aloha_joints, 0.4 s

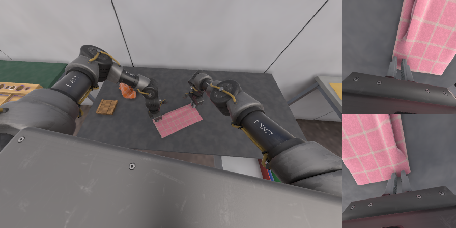R joints 72 -16 -137 22 -53 28 18, 619 -48 816, 1 1 -100, 79 61 2, 12. L joints 79 21 -125 96 -53 -14 111, 454 187 815, 0 0 -100, -80 -60 0, 12. Torso joints 843. Base. Head 12 60. Camera 115 14 1522, 49 10 -87, 21 -98 0
[1.383, 0.362, -2.173, 1.676, -0.917, -0.240, 1.935, 0.11, 1.258, -0.284, -2.385, 0.386, -0.932, 0.495, 0.316, 0.11, 0.843, 0.000, 0.000, 0.000, 0.210, 1.048]

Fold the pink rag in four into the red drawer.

[1.416, 0.365, -2.159, 1.712, -0.948, -0.228, 1.966, 0.22, 1.323, -0.199, -2.205, 0.580, -1.000, 0.318, 0.304, 0.21, 0.843, 0.000, 0.000, 0.000, 0.210, 1.048]
